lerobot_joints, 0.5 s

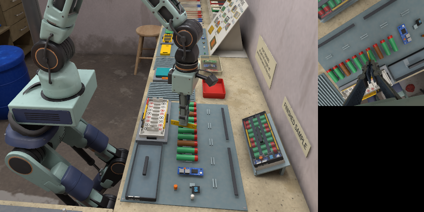R joints 3 22 -12 113 6 46 -3, 458 -97 879, 0 0 -100, -25 -97 0, 2. Torso joints 282. Camera 439 -811 1421, -7 82 -57, 100 8 -1
{"j1.pos": 2.8, "j2.pos": 21.8, "j3.pos": -11.6, "j4.pos": 113.0, "j5.pos": 5.7, "j6.pos": 45.6, "j7.pos": -3.1, "grip.pos": 2, "t1.pos": 281.9}

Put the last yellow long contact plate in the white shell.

{"j1.pos": -18.8, "j2.pos": 14.9, "j3.pos": -20.3, "j4.pos": 124.2, "j5.pos": 7.5, "j6.pos": 41.8, "j7.pos": 62.9, "grip.pos": 0, "t1.pos": 281.9}
